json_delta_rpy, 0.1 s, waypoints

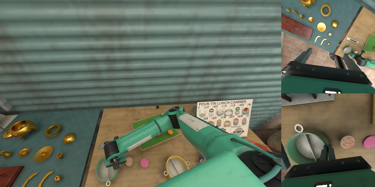R 377 29 41, 0 0 -100, -10 -100 0, 4. L 548 404 501, 0 0 -100, 0 -100 0, 110. Base. Head -20 40. Camera 135 -27 788, 72 -26 -65, -34 -94 0

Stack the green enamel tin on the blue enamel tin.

{"right": {"position": {"x": -0.1, "y": 0.0, "z": 30.0}, "rotation": {"roll": -0.1, "pitch": 0.0, "yaw": 0.0}, "grip": 0.00}, "left": {"position": {"x": 0.3, "y": 0.0, "z": -0.1}}, "base": {"forward": 0.4, "left": 0.3, "turn_left": 0.0}, "head": {"pan": 1.0, "tilt": 0.4}}
